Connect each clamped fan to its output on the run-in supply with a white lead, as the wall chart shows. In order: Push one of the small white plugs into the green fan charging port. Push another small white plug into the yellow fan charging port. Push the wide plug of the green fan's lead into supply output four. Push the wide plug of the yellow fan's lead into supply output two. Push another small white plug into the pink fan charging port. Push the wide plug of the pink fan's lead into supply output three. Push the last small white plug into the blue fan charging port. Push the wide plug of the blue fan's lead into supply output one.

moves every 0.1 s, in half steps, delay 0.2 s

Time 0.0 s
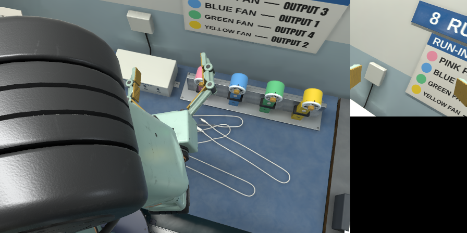C569 R477672349499509600597475504176e470547263

hold
R500496500
R500488500e500488500
R500478500e503478500
R502466499e503466500
R500458500e497456500
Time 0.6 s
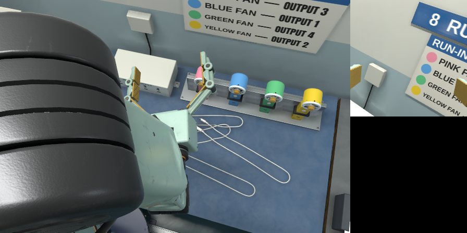C569 R477670349499509600597475504176e469546263

R500446500e489446496
R500446500e487446497
R500450500e493452498
R500460500e504460502
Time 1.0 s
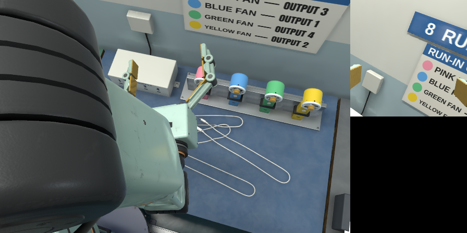C569 R477661349499509600597475504176e469537263

R500458500e504458502
R500454500e503456500
R500454500e500456500
R500460500e503460500
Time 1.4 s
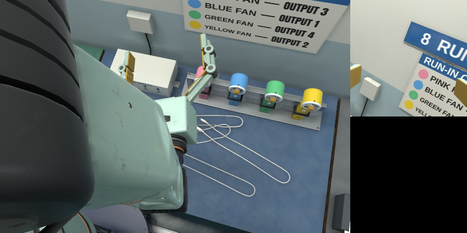C569 R477651349499509600597475504176e468527262

R500458500e503460500
R500456500e503458500
R500456500e503458500
R500456500e500456500
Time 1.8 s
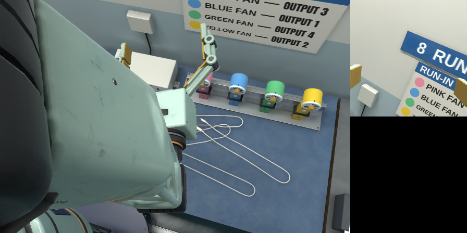C569 R477642349499509600597475504176e468518262

R500458500e503460500
R500458500e504460502
R500458500e503458500
R500458500e501458502
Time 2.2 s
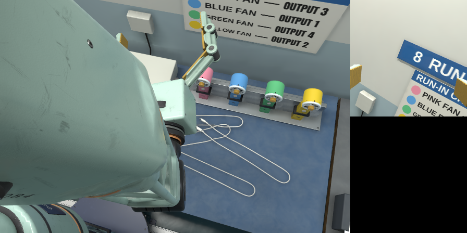C569 R477633349499509600597475504176e468508262

R500460500e504462502
R501470502e514470504
R500480500e514480504
R500492500
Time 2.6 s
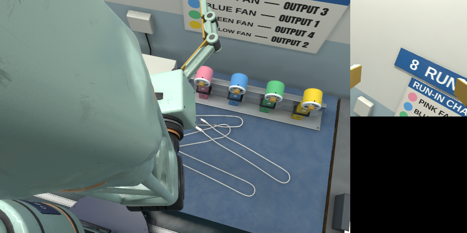C569 R477624349499509600597475504176e468500262

hold
hold
hold
hold
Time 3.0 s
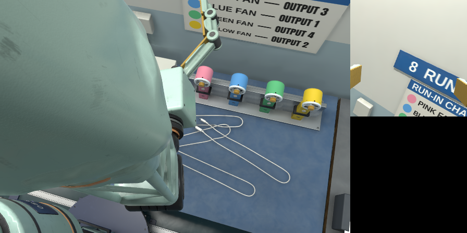C569 R477623349499509600597475504176e470497263

hold
R498502501
R496504501497498500500
R493510501
R487516500494496499500
R483522501490494500500
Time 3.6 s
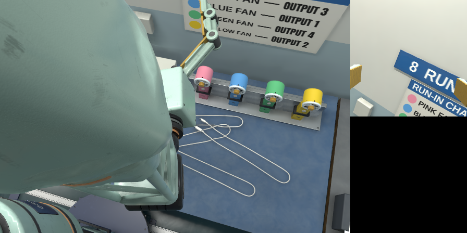C569 R477624349498510600597475504176e470497263

R476526502487492500500
R472530500486490499500
R470538498483490498500
R466542496482488500500
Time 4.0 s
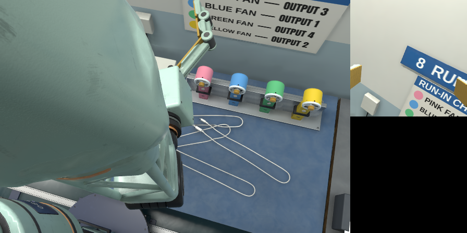C569 R473628349495515599596475509176e469497264

R464546493479486499500
R463552489476486496500
R462554485473484496500
R460558479472484494500
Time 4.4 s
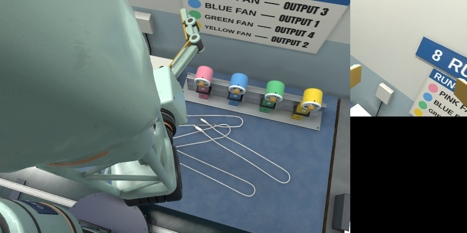C569 R466637349487526596595476519176e468497265

R461562475469482494500
R464566468468482492500
R466566461466482489500
R469566456464480488500
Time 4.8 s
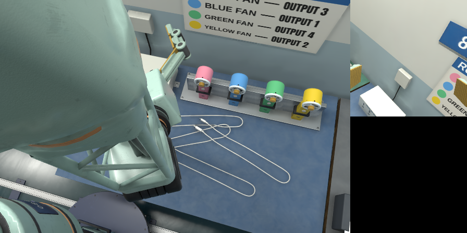C569 R458649345479542588591477533176e466495267

R475566451463480486500
R483566444462480485500
R491564438461480483500
R500560433460480479500
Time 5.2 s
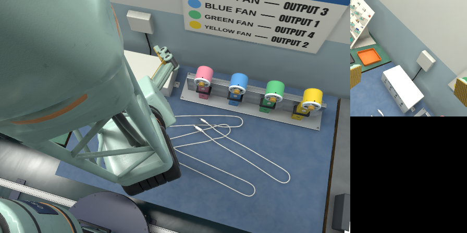C569 R452663336472561574584479550176e463494269

R510556430460480476500
R520550427461480475500
R532544428460482473500
R543536429460482470500
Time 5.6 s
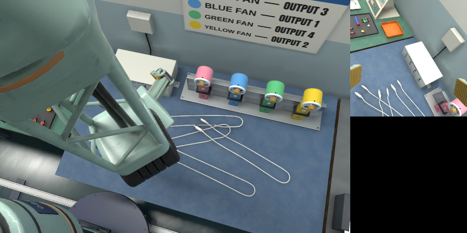C569 R451676322473580554574481565176e459491271

R551528430462482466500
R561522430464480465500
R567516433465476464500
R569508442467472462500
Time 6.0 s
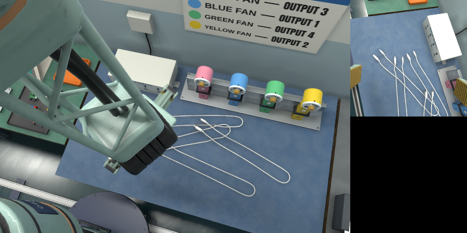C569 R460683307484594531561485578176e454488272

R563504451469468466500
R555502466475466469500
R549504478480466472500
R546502486484468474500
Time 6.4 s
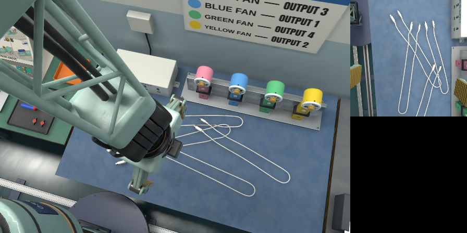C569 R474685294502599511541489591176e449485274

R547498495487468474500
R548494505490468475500
R547492513492468478500
R545488520495468478500
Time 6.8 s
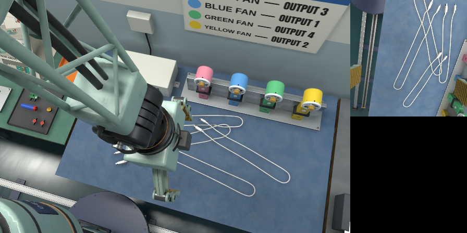C569 R484685291517598503516494599176e448486277

R543486527497470477500
R539486533498472478500
R536486538499472480500
R532484539503472482500
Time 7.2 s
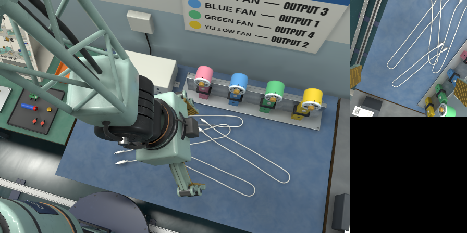C569 R494682295531595505491497600176e447486279

R526482541505474483500
R521482542505476483500
R518484545506478485500
R513486541506480488500
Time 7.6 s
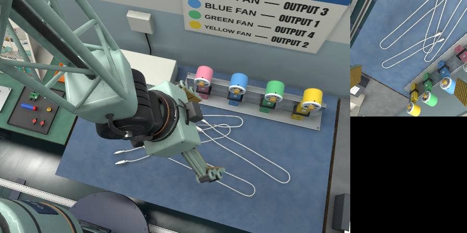C569 R501679303540591512472499596176e447486281

R510486538507480489500
R507488538505482491500
R505488535505484491500
R504490530507486492500
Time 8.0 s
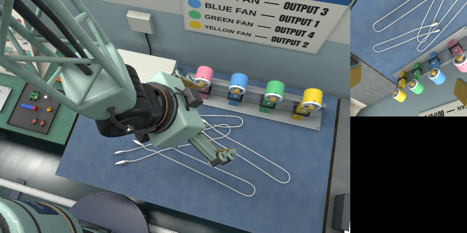C569 R504676312545587521457500590176e446487282

R502490524506488495500
R501492520505490496500
R501494517505492496500
R502496512503494497500
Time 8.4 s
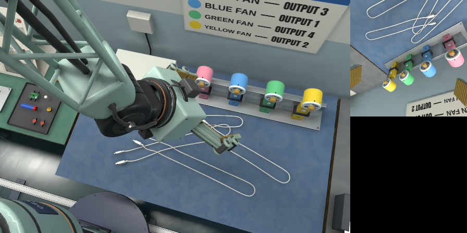C569 R505674318547583528448500586176e446487283

R501498504
hold
hold
hold
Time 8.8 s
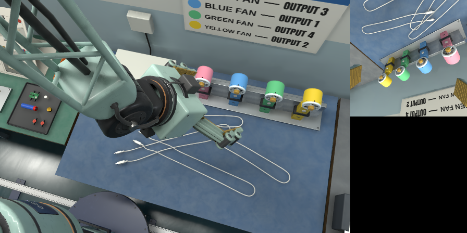C569 R505673320548582531445500583176e447487283

B500499501
B500497503
B500494507
B500491512
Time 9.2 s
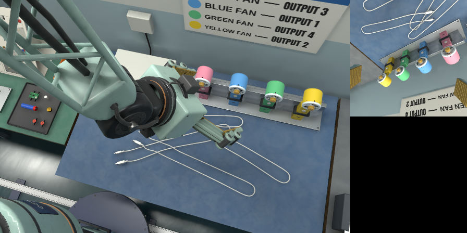C569 R505673321548582532445500583176e447487283

B500487516
B500483520
B500480524
B499476528
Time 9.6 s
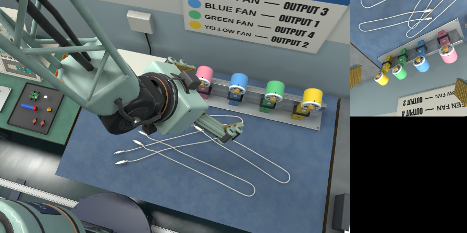C569 R505673324547582533442500582176e448487285

B498473531
B498469535
B497465538
B495461542
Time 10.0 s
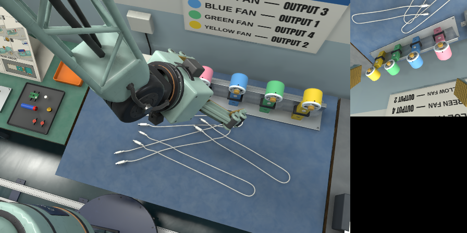C569 R506673331544582536436500577176e453487288

B493457545
B491454548
B489451551
R500500500 B487447554
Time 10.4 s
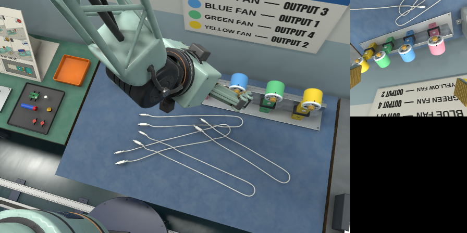C569 R508673341540582541428500569176e460487292

B483444556
B480442558
B477439560
B473438562
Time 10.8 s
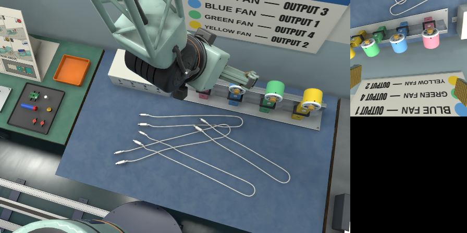C569 R510673352533582546418501557176e470487296

B468437564
B464436566
B461436567
B457437567
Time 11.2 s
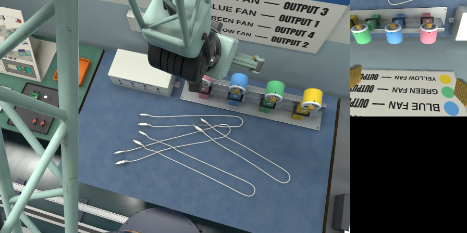C569 R511673358524582552409501542176e481487296

B453438567
B449440568
B446442568
B444445568
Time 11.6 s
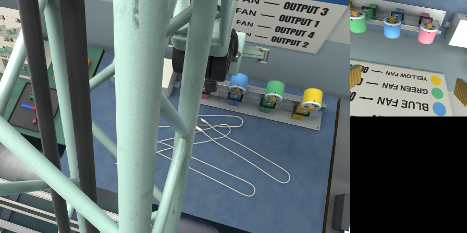C569 R511673360514582555403501523176e494487293

B442448568
B440452568
B439457567
B439461565
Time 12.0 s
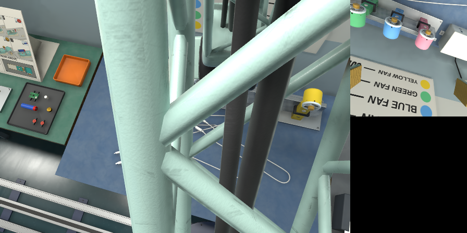C569 R510673355502582557400501503176e507487287

B440465563
B440469562
B442473561
B444476559
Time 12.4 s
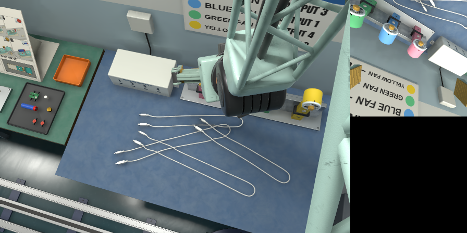C569 R508673345492582556401501484176e517487277

B446480557
B448484554
B451488551
B455490548
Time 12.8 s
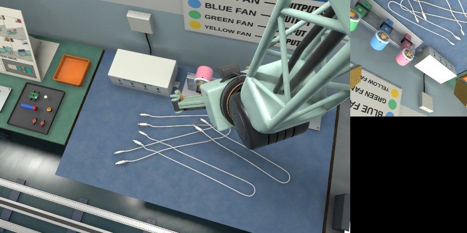C569 R505673331482582554405500468176e526487265

B459492546
B463494542
B466496539
B470497535
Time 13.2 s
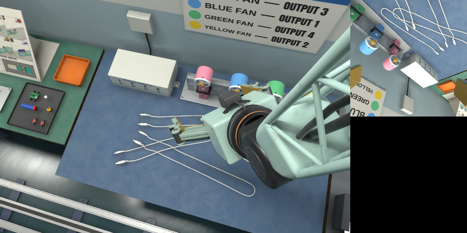C569 R502673316474582551411500454176e533487254

B473498532
B477500528
B480500524
B484500520
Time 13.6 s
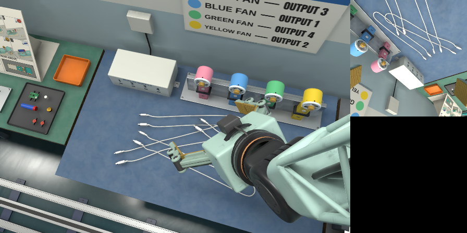C569 R500673304469582548416500445176e536487246

B487500517
B490500512
B493500508
B497501504
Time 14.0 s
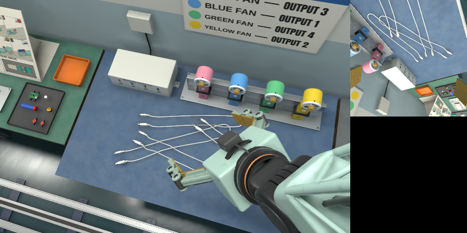C569 R498673296466582546420500440176e539487240

hold
hold
hold
hold
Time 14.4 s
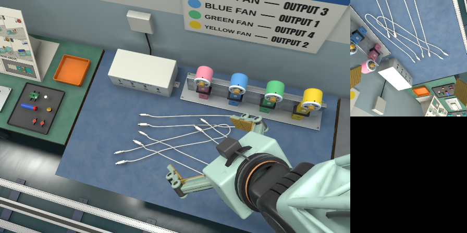C569 R497673293465582545421500439176e539487239

hold
hold
R489524512500502500460
R476550522501506502460
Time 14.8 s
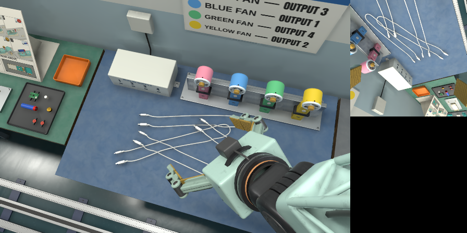C569 R498673294465582545421500439176e539487239

R464578535501508502460
R459588538503510500460
R457592540504512502460
R456596544504512502460
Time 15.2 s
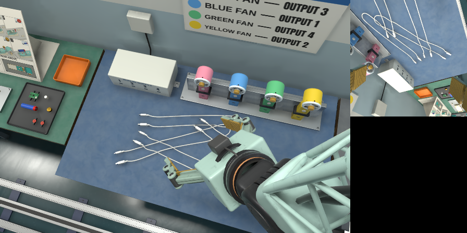C569 R493682298466582546419499441155e531495247

R457596542504512502464
R456596541504512502500
R456596541504512502500
R457594542504510502500
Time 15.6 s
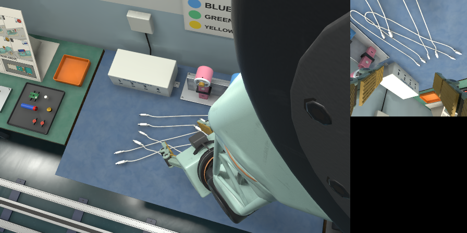C569 R484701307469581550415500448097e514515260

R457592540504510502500
R459588538504510502500
R467572532504508502500
R476550522503506500500
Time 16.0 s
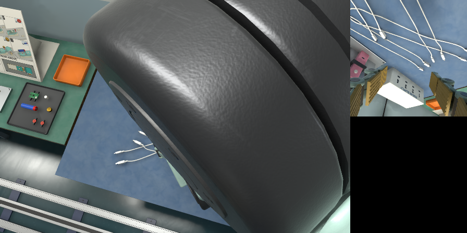C569 R476721316473580553411499455090e501536268

R488524510
hold
hold
R502500499
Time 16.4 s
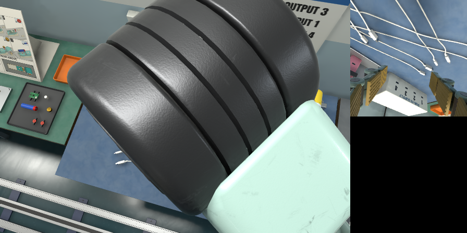C569 R470733321475579556409500459090e494548271

R504502502501498502460
R522510511505490503460
R543520522508482507460
R558528530509474508460
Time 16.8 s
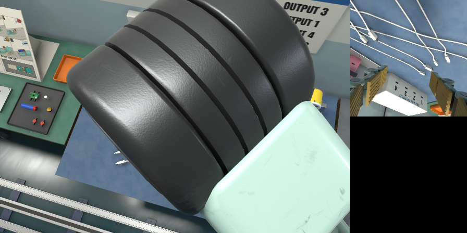C569 R470733321474579556409500459090e494548271

R565532532509470511460
R568532533510468512465
R569532531511466514500
R568532530511466514500
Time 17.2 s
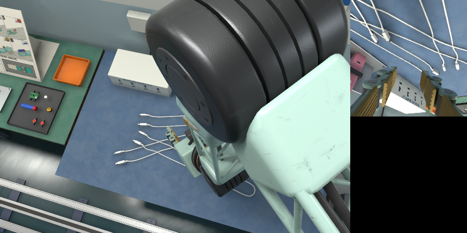C569 R481738326463574556417500445044e507557287

R566534531511466514500
R566536531511468514500
R558534527509470514500
R548528521506474511500
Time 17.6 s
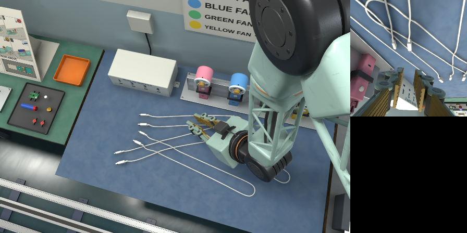C569 R495744332446567552431500428024e532571307

R529516513503484507500
hold
hold
hold
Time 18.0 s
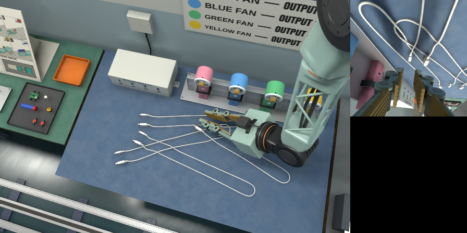C569 R504750337434561545444500417024e555582318

R501516520500502500500
R502528537
R501536533500502500500
R503530513
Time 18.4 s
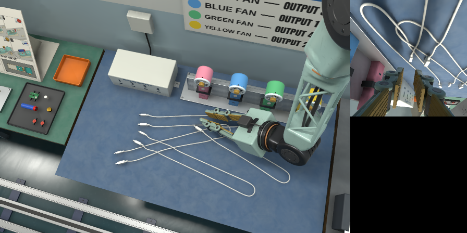C569 R505751338434560545444500417024e556584319

R501518502
hold
hold
hold
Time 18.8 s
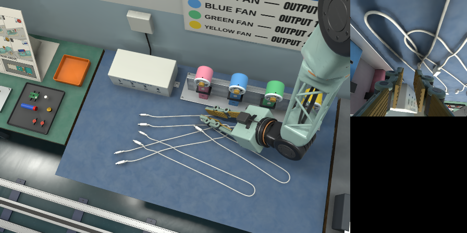C569 R505757343434560545443500418024e557590320

hold
hold
hold
hold
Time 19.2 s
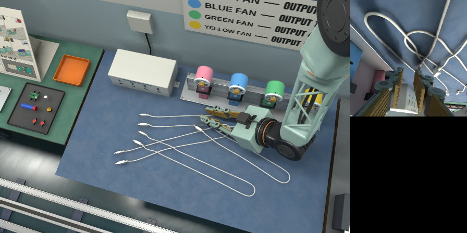C569 R505757343434560546443500418024e557589320

R500502500
R500504500
hold
hold
R496502495
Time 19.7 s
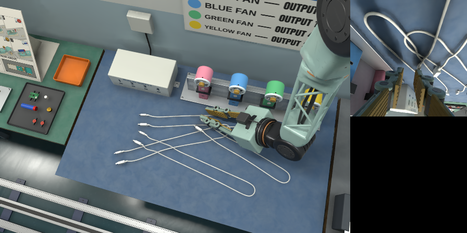C569 R505757343434560546443500418024e557590320

R494502492
R491502489
R491504489
R491506489
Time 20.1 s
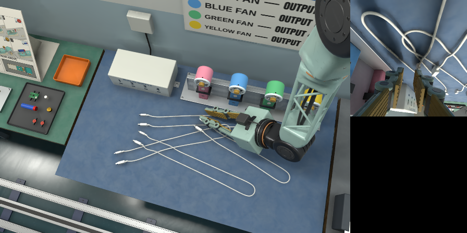C569 R504757342434560546443500418023e556590320

R492508491
R495510494
R497508493
R497502484
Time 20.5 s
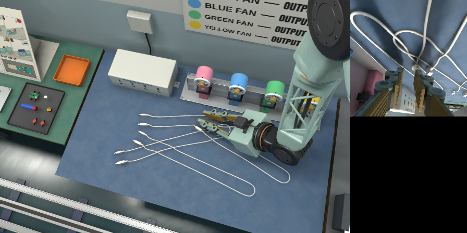C569 R502758339434560546443500418024e554590319

R498498478
R500502484
R501506494500500500488
R499506498
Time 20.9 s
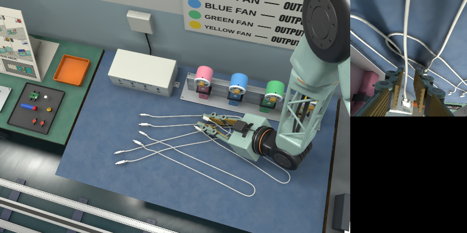C569 R502758336434560546443500418024e552591319

R498504501
R498504501
R500504500
R500504500
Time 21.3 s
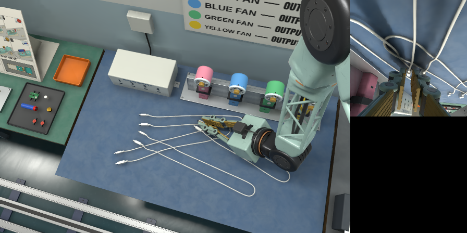C569 R502759336434560546443500418012e552593319

R500504500500500500488
hold
hold
hold
